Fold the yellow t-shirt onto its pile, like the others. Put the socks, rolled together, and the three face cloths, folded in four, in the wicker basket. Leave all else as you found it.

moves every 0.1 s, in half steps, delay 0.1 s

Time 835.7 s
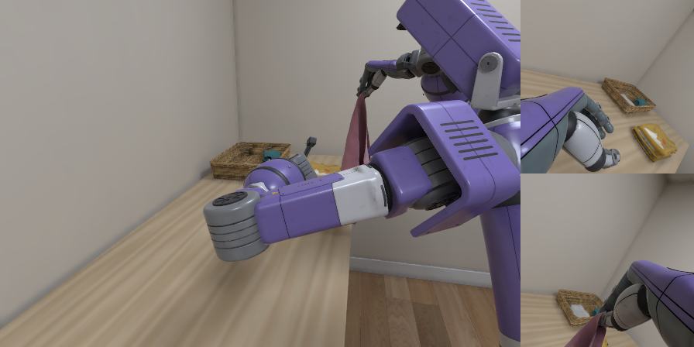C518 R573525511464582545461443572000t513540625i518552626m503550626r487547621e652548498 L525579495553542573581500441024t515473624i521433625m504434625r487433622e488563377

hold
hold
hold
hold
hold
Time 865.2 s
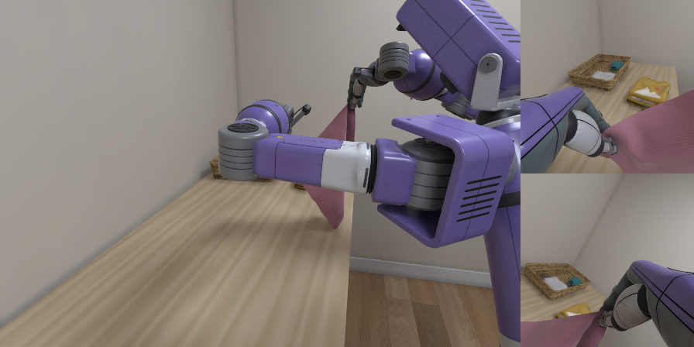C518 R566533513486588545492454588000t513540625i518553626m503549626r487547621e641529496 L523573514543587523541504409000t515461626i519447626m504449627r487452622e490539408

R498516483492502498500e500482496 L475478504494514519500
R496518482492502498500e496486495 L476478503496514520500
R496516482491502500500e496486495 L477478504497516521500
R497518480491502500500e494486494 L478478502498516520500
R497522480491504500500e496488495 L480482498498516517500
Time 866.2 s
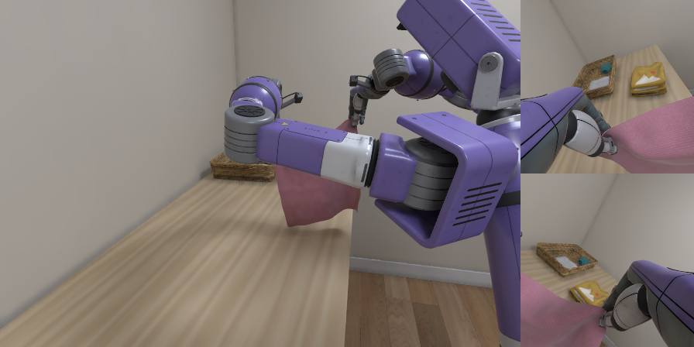C518 R565544502490595531496469595000t513540625i518553626m503549626r487547621e639522493 L510564514514599509510508401000t515461626i519447626m504450627r487452622e493533413

R497534476485504499500e494488494 L488486489502522513500
R497538473485504499500e494488494 L488486484503522511500
R497542471484504500500e496490495 L489484483503522506500
R497544473482504499500e496496498 L492488482503522504500
R498536478485502499500e495496497 L494490485501518503500
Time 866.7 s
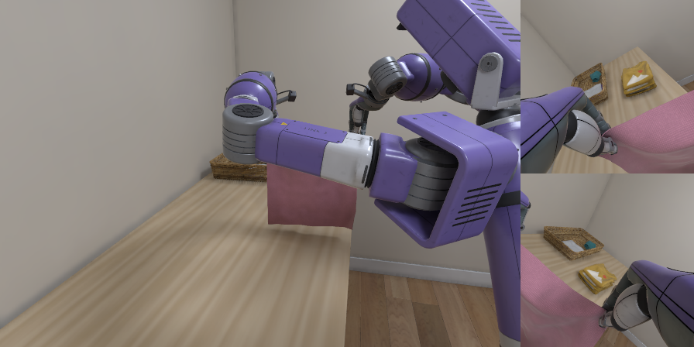C518 R564554495491598518499481598000t513540625i518553626m503549626r487547621e638518492 L507560510506599509490510401000t515461626i519447626m504450627r487452622e492533411

R498526483489502499500e496496498 L495494488502512501500
R499514490e498498499 L498496492502506501500
R499504497497500501500e503496499 L499498497500502500500
Re503496499
hold
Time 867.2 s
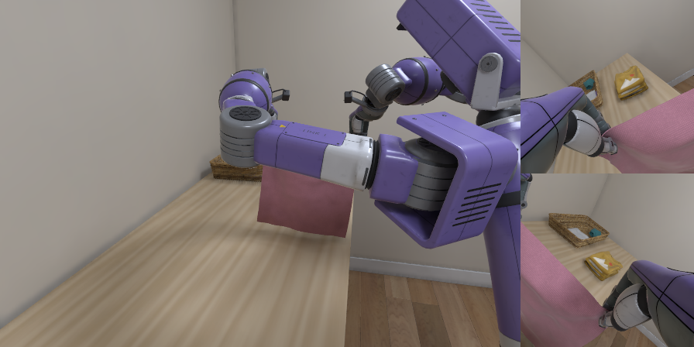C518 R564560491491599510500490599000t513540625i518553626m503549626r487547621e637518491 L506558507505599510480511403000t515461626i519447626m504450627r487452622e491533409

R500500500
hold
hold
hold
hold
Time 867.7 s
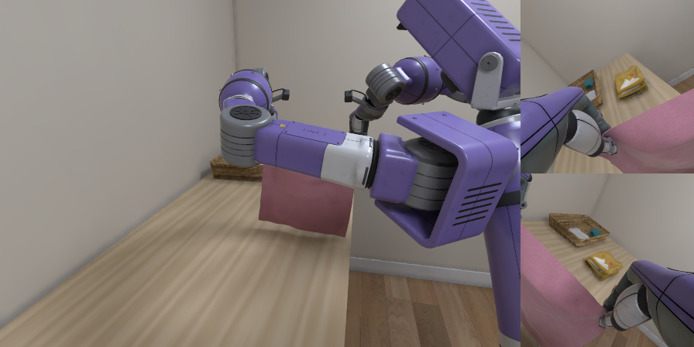C518 R564560491491599510500490599000t513540625i518553626m503549626r487547621e637517491 L506558508506599509480510402000t515461626i519447626m504450627r487452622e491533409

hold
hold
hold
hold
hold
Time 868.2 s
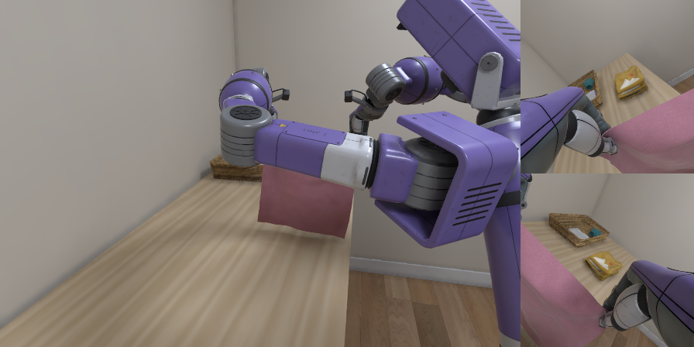C518 R564560491491599510500490599000t513540625i518553626m503549626r487547621e637517491 L506558508506599509480510402000t515461626i519447626m504450627r487452622e491533409

hold
hold
hold
hold
hold
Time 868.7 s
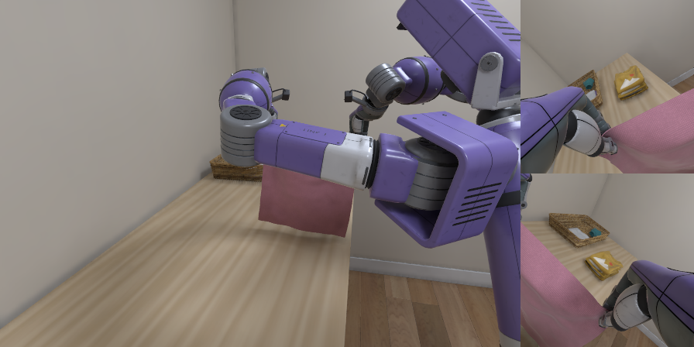C518 R564560491491599510500490599000t513540625i518553626m503549626r487547621e637517491 L506558508506599509480510402000t515461626i519447626m504450627r487452622e491533409

hold
hold
hold
hold
hold
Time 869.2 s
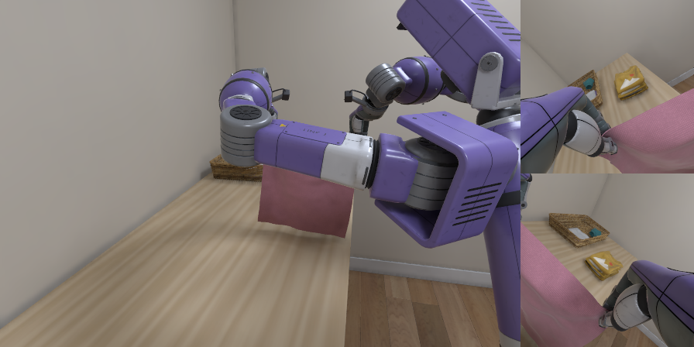C518 R564560491491599510500490599000t513540625i518553626m503549626r487547621e637517491 L506558508506599509480510402000t515461626i519447626m504450627r487452622e491533409

hold
hold
hold
R504502502502500501500 L502510501502500501500
R508504507504500500500e508490498 L504522505503500499500
R513508514507500499500 L508534514505500498500
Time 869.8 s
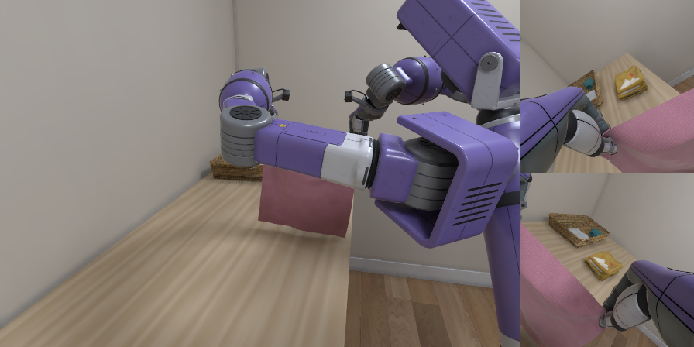C518 R564560491491599511500489599000t513540625i518553626m503549626r487547621e637517491 L506559508505599510480511403000t515461626i519447626m504450627r487452622e491533409

R514512521507500499500 L511538522508500498500
R512520532507502499500 L512538532510500499500
R510522540507502499500 L509532537510500499500
R508524543507500499500 L507526541510500499500r500501500
R508524543508500502500 L506522542511500497500
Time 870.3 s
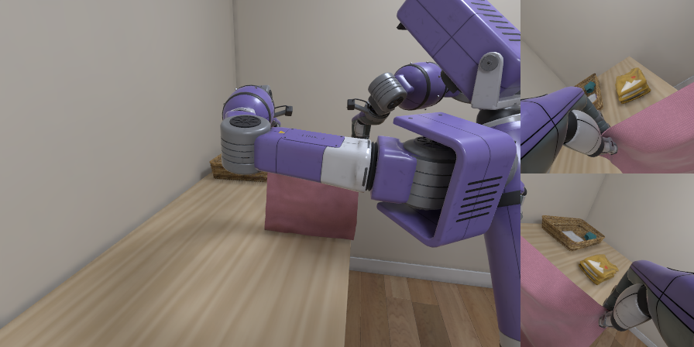C518 R567564498492598517501483599000t513540625i518553626m503549626r487547621e641518493 L508568514507598516481517403000t515461626i519447626m504450627r487452622e491538411

R511524542509500500500 L509520542511500497500
R514522542511500501500 L512520541513498498500
R515520543512502500500e518510505 L514520542513498498500
R515522543512502500500e519504503 L514522542513500498500
R514520544513502501500 L514520542513500498500
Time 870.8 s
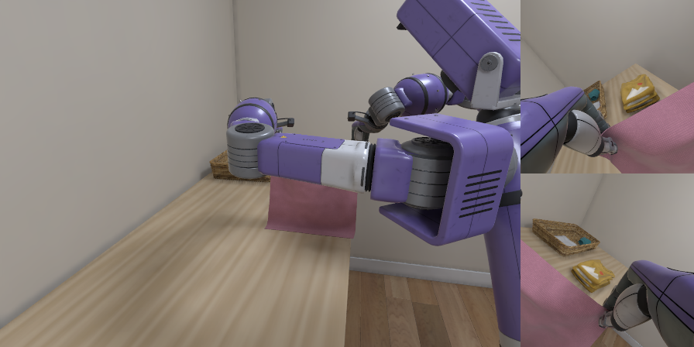C518 R570570510492596525501475597000t513540625i518553626m503549626r487547621e646522495 L511573526509596526482527406000t515461626i519447626m504450627r487453622e494542417

R515520543512502502500 L515522540514500499500
R515524543512500500500 L515524540515500497500
R514528542512500500500 L515526540515498497500
R513530539512502500500 L513528539515498497500e513518518
R514528537512502502500 L513528539515500497500
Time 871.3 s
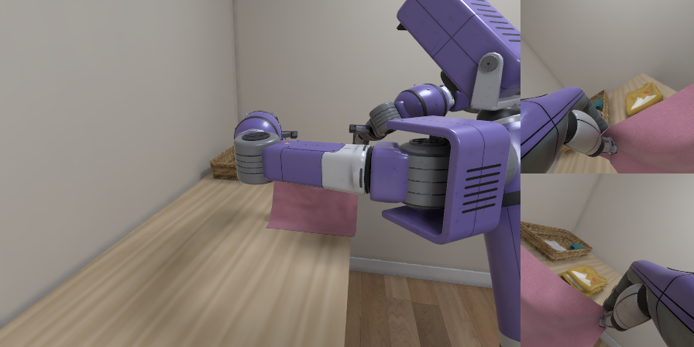C518 R574576522492593535502465594000t513540625i518553626m503549626r487547621e650526496 L515579537511592538483539410000t515461626i519447626m504450627r487453622e497548424

R515530540512500502500 L513530539514500496500
R515532540512500500500 L514532537514500496500
R514532537512502500500 L512532536515498497500
R512532536512502500500 L510534535515498497500
R512532536511500501500e504516505 L512534536515500497500
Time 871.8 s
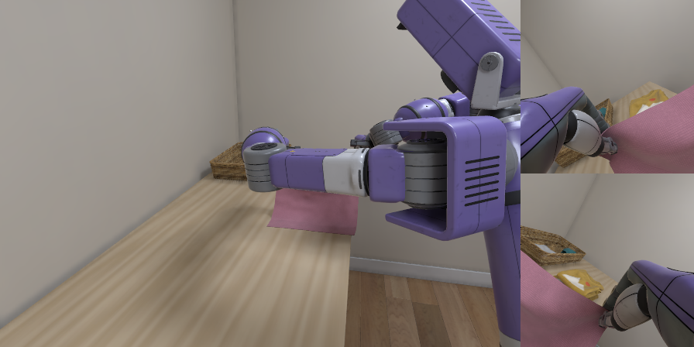C518 R578584532492589545503455589000t513540625i518553626m503549626r487547621e653531497 L518587547514586549485551415000t515461626i519447626m504450627r487453622e502555430

R512534536511500501500 L512534536515500497500
R513536535512502500500 L513536535515500497500
R511536534512502500500 L511532534517498498500
R510538533509500500500 L511540534514498499500
R510536531509500500500m501493496 L510538533514498499500
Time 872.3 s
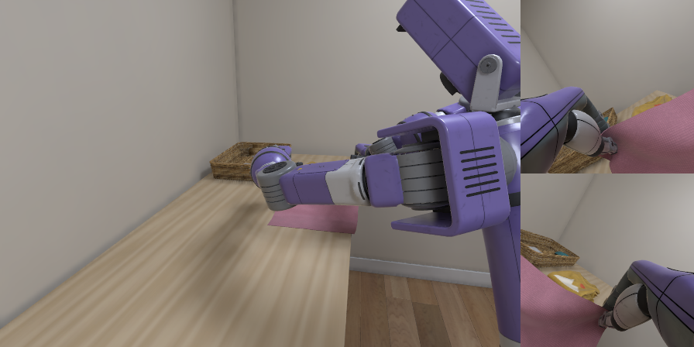C518 R581593542493584554504446584000t513540625i518553626m503549626r487547621e653537498 L522595557516578560486562423000t515461626i519447626m504450627r487453622e510569436

R510532524509500500500e497518501 L509532525513500498500
R507522517 L505526516510500499500
R504512509504500500500 L502514508
hold
hold
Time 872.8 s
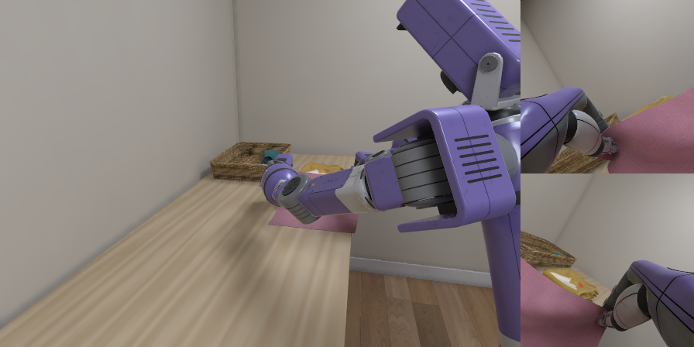C518 R583600548493581559504441581000t513540625i518553626m503549626r487547621e653542498 L523603563517572567488569429000t515461626i519447626m504450627r487453622e523579442

hold
hold
hold
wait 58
R497502494 L498502495498500499500
R493506483 L496506486496500500500
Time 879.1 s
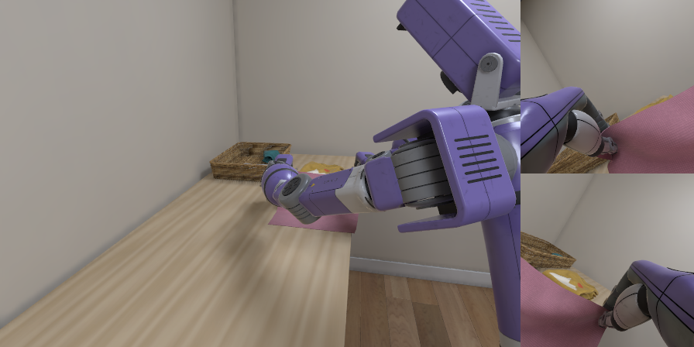C518 R583600547493580559504441581000t513540625i518553626m503549626r487547621e653542498 L523603563517572567488569429000t515461626i519447626m504450627r487453622e523579442

R490512472 L493510476492500502500
R488516464 L490514469489500503500
R488516459 L489516466490500501500
R488518459e476510498 L489516466492500502500
R487520461 L490518465495502502500
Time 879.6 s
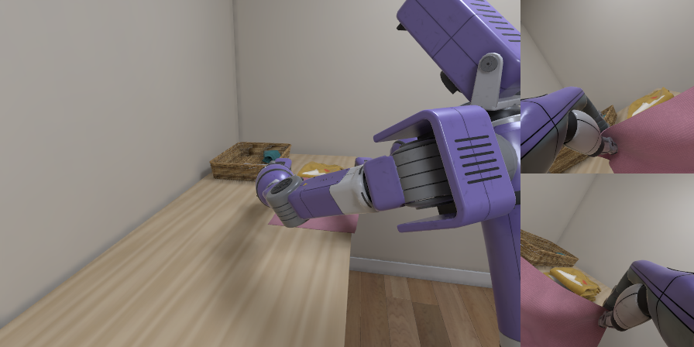C518 R580603539492580559504441581000t513540625i518553626m503549626r487547621e650545498 L521606556515577562487563424000t515461626i519447626m504450627r487453622e515578436

R487520461 L490518465496502500500e470498468
R489520462 L491522466
R489522462 L490516467500500500500
R488522464 L490520467
R488524464 L489520466
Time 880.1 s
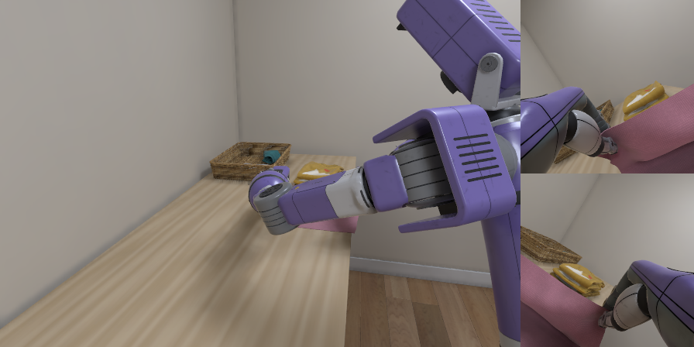C518 R577608529493580559504441581000t513540625i518553626m503549626r487547621e644549498 L518611547515579560486562422000t515461626i519447626m504450627r487453622e508578427

R488524464e473518495 L489522466
R488526464e472516494 L490520467
R490526465 L490522469
R489526466 L490522469
R489528466 L490524469
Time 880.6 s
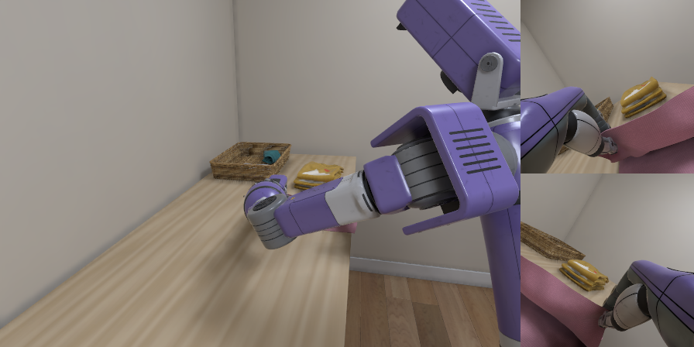C518 R574615520493580559504441581000t513540625i518553626m503549626r487547621e638554496 L516616538515579560486562422000t515461626i519447626m504450627r487453622e505582419

R489528466 L491522470
R491528466 L490526469503500499500
R489528466502500501500 L490526469
R490530469504500500500 L493526471503500499500
R490530469 L492524473503500499500
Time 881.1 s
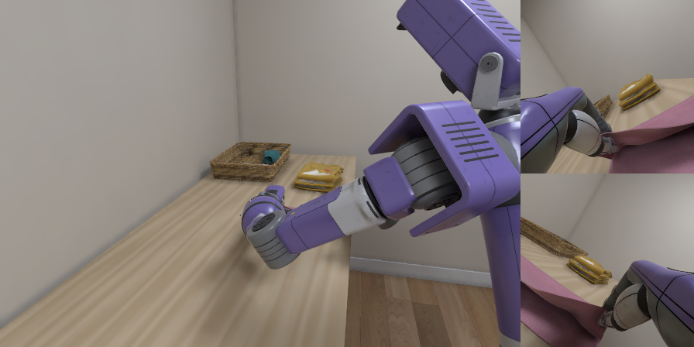C518 R571622511492580560505440580000t513540625i518553626m503549626r487547621e632562494 L513623530515578561486563423000t515461626i519447626m504450627r487453622e505588411

R491524475503500499500e485534485 L494522478503500499500
R494518481e493532487 L495516484503500499500
R497510489502500501500 L498510492
hold
hold
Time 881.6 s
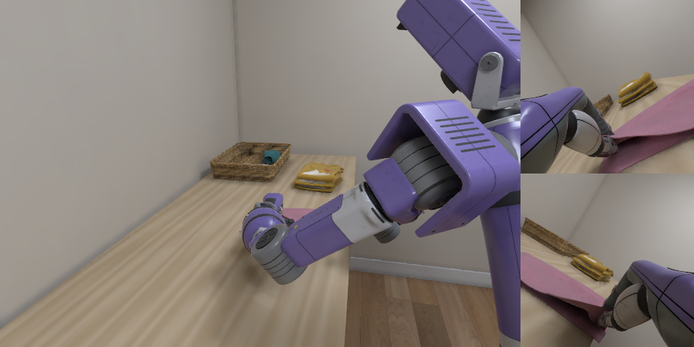C518 R570627506493578562505439579000t513540625i518553626m503549626r487547621e628569490 L512627526516576562487564425000t515461626i519447626m504450627r487453622e507594406

L500500500
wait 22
R501500503
Rt504519492i502488495m501497497r500503501 L501500503t502480492i501510496m500505496r500496500
R503500504t503504497i503502500m501506499r500508500 Lt501495497i502498499m500495499r500492500
R501500503t502492499i502509499m501513500r500512500 L503500504t500507498i502491499m500489498r499481502
Rt501490499i501513500m501513500 L501500503t500509498i501490499m501487499r500487500
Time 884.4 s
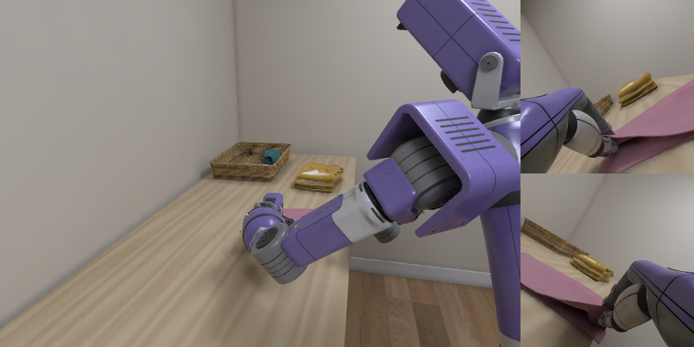C518 R570627506492578562505439579000t514540625i520553626m503551625r487550622e629569491 L512627526516577562487564424000t515461625i520446626m504448626r487450622e507594406

R499500502t500489500i500510499r500509500 Lt499510500i500491500r500492499
Rt500495500i500504499r500506500 Lt500505500i500496500m500496500
Ri500499500 Li500499500
Rm500499500 Li500501500
hold
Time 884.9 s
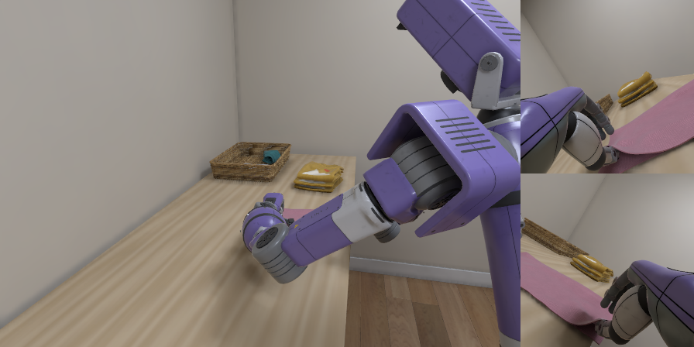C518 R570627507492578562505439579019t515530624i521564625m504564625r487564621e629569491 L512627527516577562487564424019t515470624i521436625m504436625r487437621e507594407

hold
R498500492 L498500492
R493500480e481498494 L494500481500502500500
R488500468e444462490 L490500467497504501500
R488498464e425440484 L486498458497504501500
R492496464e429442479 L487496454495504502500
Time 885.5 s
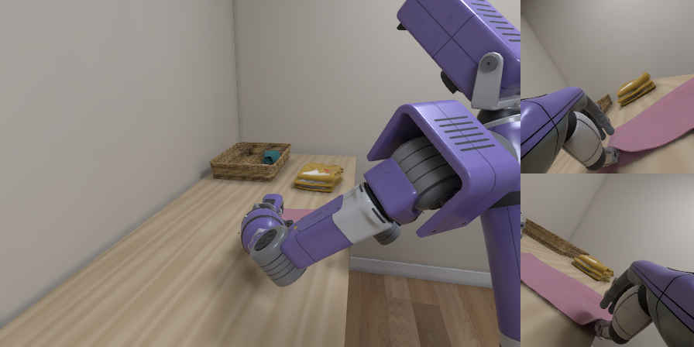C518 R569627503492579561505439579018t515530624i521563626m504563625r487564621e624567490 L511627523516577562486564424018t515470624i521437625m504436625r487436621e506594403

R496496466e447458480 L490496456490506501500
R498494470499498497500e458466481 L492490461483506502500
R502490471499496497500e467468484 L492486464477506505500
R504486477499494497500e481468492 L493486471474504506500
R503486481500492500500e489476494 L495486477471504507500e465422506
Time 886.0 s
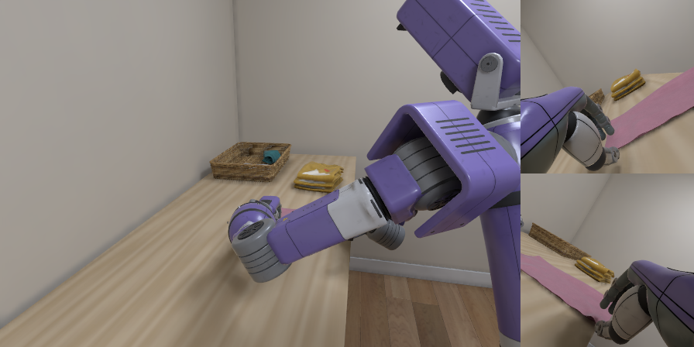C518 R568625495492578562503438579018t515530624i521563626m504563625r487564621e610555485 L508625512516584552480554418018t515470624i521437625m504436625r487436621e497583396

R505486487501492498500e496480500 L498484483471504507500
R508488490499492497500e501480503 L499482486473502508500
R506488494499494497500 L501486489476502507500
R505492496500496500500 L498490495482502504500
L499496497490500501500
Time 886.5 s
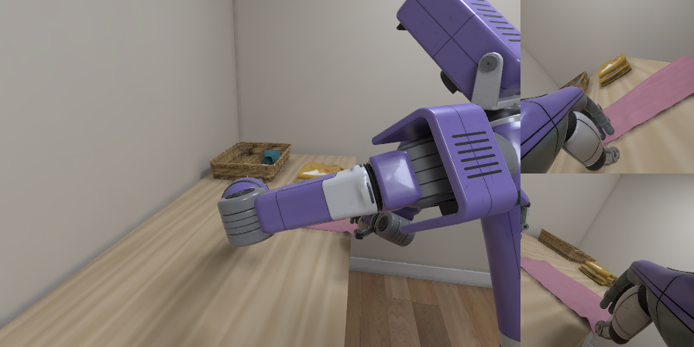C518 R569622491489579561496439579018t515530624i521563626m504563625r487564621e609550484 L508622506511595530476532408018t515470624i521437625m504436625r487436621e491568398

R500498500500498500500
hold
hold
R506498501501494498500t500497501i500504500m500504501r500503500 L510496494500498500500t500504500i500496500m500496500r500495500
R515496501503488499500t500491501i500509500m500510501r500509500e517496511 L523492487500494500500t500510500i500490500m500491500r500490500
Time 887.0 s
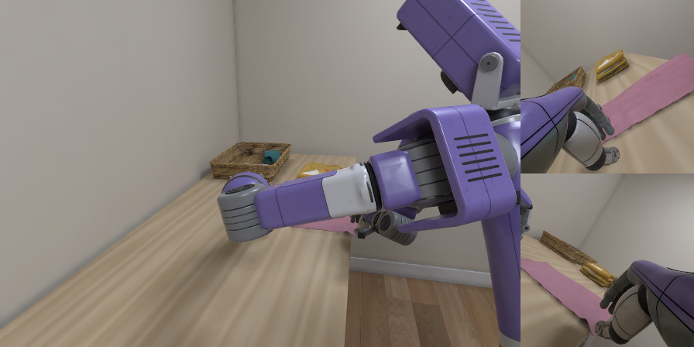C518 R569621491488579561495439579018t515530624i521563626m504563625r487564621e609549485 L507621506511596526475528407018t515470624i521437625m504436625r487436621e491567399

R525492505503480499500t500486500i500514500m500514500r500514500e532494520 L538486477501488503500t500514500i500485500m500486500r500485500
R531492506503474499500t500483500i500516500m500516500r500516500e543490526 L549482472502486501500t500516500i500484500m500485500r500484500
R533490507505470498500e546488525 L559480466504484502500m500489500
R532490504505468498500r500506500e550488525 L564482467504484502500
R530492503504470497500e555488525 L565486465506484501500
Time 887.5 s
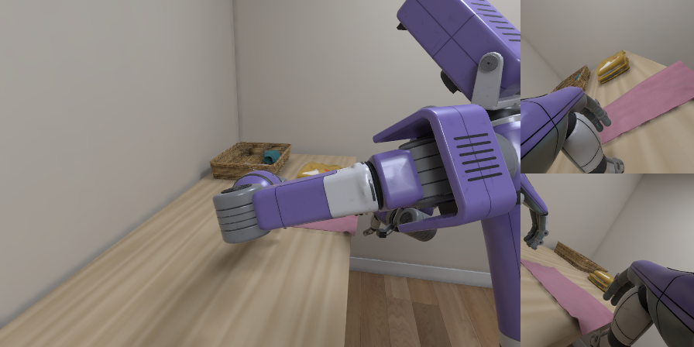C518 R575619492477577560480436574054t515512625i521581626m504581626r487582622e618547490 L518618500507596528484528405054t515488624i521418625m504418625r487417622e489566393

R529492505503472499500e573500529 L568490464506486501500
R527492505503476499500e590510531 L569494465508488502500
R527494505503478499500e601518528 L573498467511490504500
R523494504503480499500e597518519 L571500470517490502500
R520494504503480499500e596516512 L574502470522492501500
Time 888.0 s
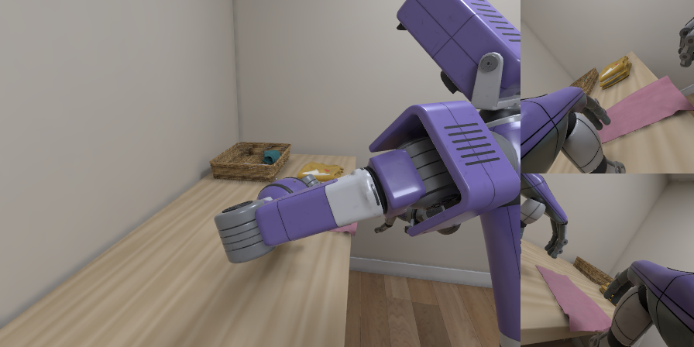C518 R582617493464576555462435565058t515510625i521583626m504583626r487583622e637547497 L535615491501594535495535406058t515490624i521417625m504417625r487416622e491573389

R517494502503482499500e581510506 L572502473528492499500
R514494503502486501500e567504503 L570504477530494500500
R512496502502488501500e556504499 L566502479530496498500
R511498501503490499500e547504498 L560502483530496500500
R509498500503492499500e538504498 L549504486525496500500
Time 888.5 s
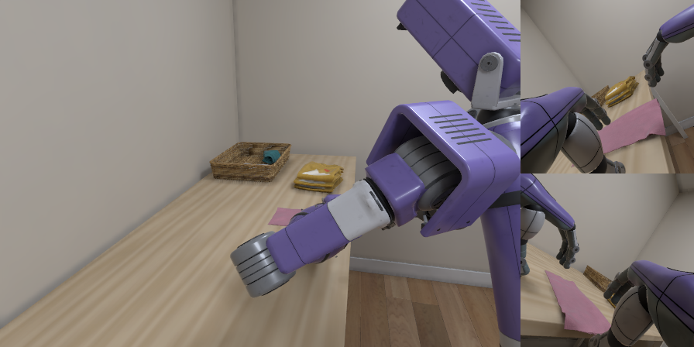C518 R586615493457575551453433558058t515510625i521583626m504583626r487583622e657550498 L553615485499583556501556417058t515490624i521417625m504417625r487416622e499588385

R506498501500494500500e527502497 L535504490518498501500
Re517500498 L519502494
hold
L499500502500500500500
hold
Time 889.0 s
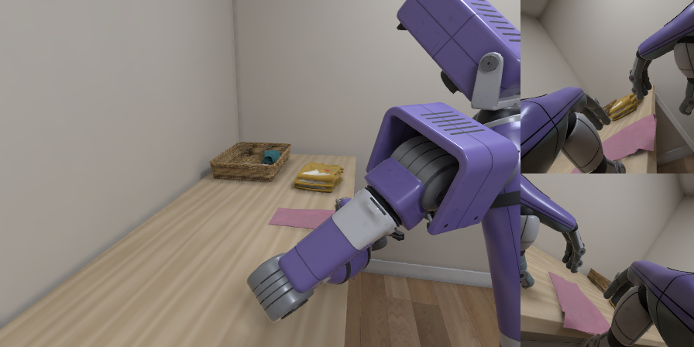C518 R587615493455574550450433555058t515510625i521583626m504583626r487583622e663550498 L561615483497575567503567425058t515490624i521417625m504417625r487416622e505597383

L500500500
hold
B500499501
B500498503
B500495505
B501492507
B501489510
